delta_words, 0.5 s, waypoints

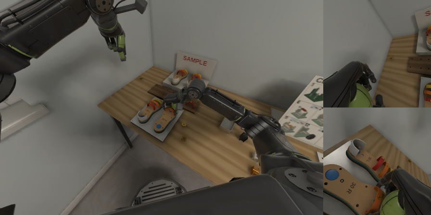R 46 479 394, 0 100 0, -82 0 57, 41, tips 15 7 125, 16 82 125, 6 45 63, -10 42 56, -22 42 51. L -154 203 450, 0 100 0, 19 0 -98, 16, tips 17 -25 106, 17 -69 107, 6 -44 74, -10 -40 66, -21 -39 59. Base. Head -11 49. Camera 534, 0 75 66, 100 0 0

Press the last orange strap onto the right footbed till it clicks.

R up 2 tipaway 0 close 15t501525498i501479497m500500500r500499501l500500500 L right 0 tipaway 0 open 1t499500500i500500500m500500500r500500500l500500500 B500500500
